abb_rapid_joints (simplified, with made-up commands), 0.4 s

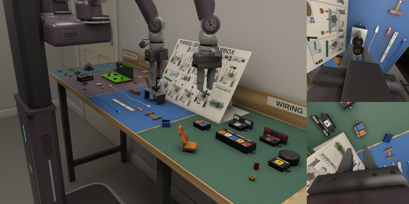R joints 45 53 10 97 -1 20 -120, 348 -480 152, -1 0 -100, -97 26 1, 29. L joints -53 58 21 70 0 30 -37, 341 -188 123, 0 -1 -100, -100 0 0, 27. Torso joints 909. Base. Camera -378 -1159 464, 55 76 -36, 81 -58 1
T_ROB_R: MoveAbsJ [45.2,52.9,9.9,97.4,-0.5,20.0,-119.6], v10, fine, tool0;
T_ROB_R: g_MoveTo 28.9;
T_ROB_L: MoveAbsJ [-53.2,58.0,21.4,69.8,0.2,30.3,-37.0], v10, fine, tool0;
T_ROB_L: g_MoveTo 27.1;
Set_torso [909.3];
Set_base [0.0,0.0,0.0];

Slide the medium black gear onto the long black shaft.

T_ROB_L: MoveAbsJ [-53.2,59.6,21.4,68.7,0.2,29.7,-37.0], v30, fine, tool0;
T_ROB_L: g_MoveTo 22.1;
